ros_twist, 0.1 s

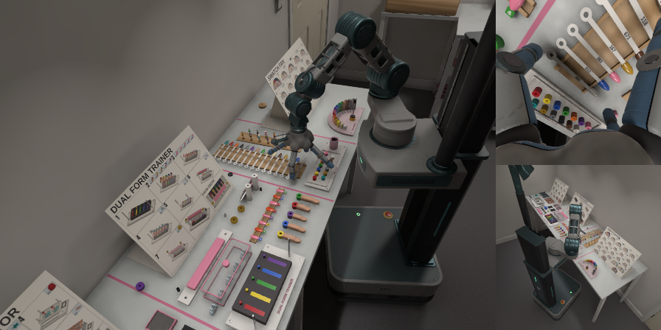R 395 37 828, -3 0 -100, -34 -94 1, 141, tips 0 -80 158, 124 0 138, 0 80 157, -124 0 138. Base. Camera 405 1003 1721, 15 -72 -68, -99 -11 -10

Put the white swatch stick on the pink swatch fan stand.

twist: {linear: {x: 0.004, y: 0.008, z: -0.030}, angular: {x: 0.00, y: 0.00, z: 0.00}}
gripper: {position: 0.142}
thumb: {thumb_x: 0.000, thumb_y: 0.000, thumb_z: 0.000}
index: {index_x: 0.000, index_y: 0.000, index_z: 0.000}
middle: {middle_x: 0.000, middle_y: 0.000, middle_z: 0.000}
ring: {ring_x: 0.000, ring_y: 0.000, ring_z: 0.000}
cmd_vel: {linear: {x: 0.000, y: 0.000}, angular: {z: 0.00}}
